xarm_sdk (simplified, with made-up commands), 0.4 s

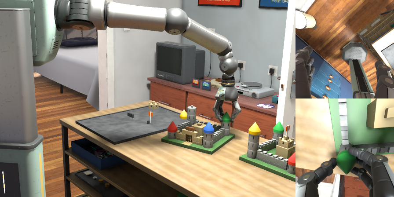R 273 -814 96, 3 -3 -100, 48 88 -2, 35, tips 0 -24 144, 23 16 145, 0 29 147, -23 17 145. L 499 253 424, 0 0 -100, 0 -100 0, 126, tips 0 76 145, 23 -74 147, 0 -74 147, -23 -74 147. Base. Camera -1348 -641 613, 96 10 -26, 11 -99 1
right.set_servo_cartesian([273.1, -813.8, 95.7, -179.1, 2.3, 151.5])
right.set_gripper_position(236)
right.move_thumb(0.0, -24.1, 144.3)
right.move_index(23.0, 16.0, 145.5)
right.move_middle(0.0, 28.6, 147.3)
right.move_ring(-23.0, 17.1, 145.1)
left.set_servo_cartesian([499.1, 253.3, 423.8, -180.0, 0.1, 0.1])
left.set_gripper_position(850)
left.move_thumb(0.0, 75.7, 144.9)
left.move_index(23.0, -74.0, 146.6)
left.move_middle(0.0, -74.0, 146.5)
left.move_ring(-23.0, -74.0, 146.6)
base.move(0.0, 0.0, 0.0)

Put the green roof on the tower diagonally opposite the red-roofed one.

right.set_servo_cartesian([273.1, -814.2, 95.2, -179.0, 2.2, 151.6])
right.set_gripper_position(250)
right.move_thumb(0.0, -25.0, 144.3)
right.move_index(23.0, 17.1, 145.5)
right.move_middle(0.0, 29.8, 147.3)
right.move_ring(-23.0, 18.2, 145.1)
left.set_servo_cartesian([499.5, 252.0, 423.9, -180.0, 0.1, 0.1])
base.move(0.1, 0.1, 0.0)
